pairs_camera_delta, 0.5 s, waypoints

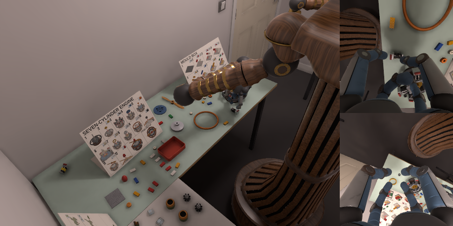R 722 -404 1547, 9 71 70, -90 36 -26, 43, tips 0 -32 179, 32 0 179, 0 31 179, -32 0 179. L 419 -73 1557, 5 71 70, -100 5 1, 0, tips 0 27 179, 47 0 179, 0 26 113, -47 0 179. Base. Camera 1965, -9 -71 -70

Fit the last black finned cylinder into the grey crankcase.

R: position x=+0 y=+0 z=+0 rotation rx=+0.1 ry=+0.0 rz=+0.0 grip=-1 thumb thumb_x=+0 thumb_y=-1 thumb_z=+0 index index_x=+0 index_y=+0 index_z=+0 middle middle_x=+0 middle_y=+0 middle_z=+0 ring ring_x=+0 ring_y=+0 ring_z=+0 | L: position x=+11 y=+10 z=-4 rotation rx=+6.9 ry=+18.7 rz=+36.0 thumb thumb_x=+0 thumb_y=+0 thumb_z=+0 index index_x=+1 index_y=+0 index_z=+0 middle middle_x=+0 middle_y=+0 middle_z=-1 ring ring_x=-1 ring_y=+0 ring_z=+0 | base forward=+0 left=+0 turn_left=+0.0
